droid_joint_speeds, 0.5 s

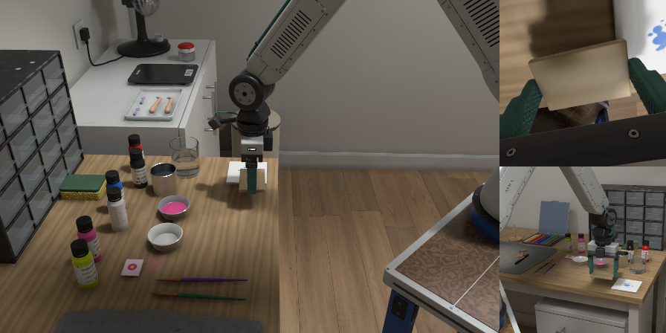R joints -25 34 112 1 35 -22, 734 202 802, 0 0 -100, 73 -69 -1, 89. Camera 66 821 1407, 62 -57 -53, -68 -74 0

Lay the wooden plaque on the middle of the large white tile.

[0.24, 0.22, -0.29, -0.01, 0.07, -0.18, 0.27]
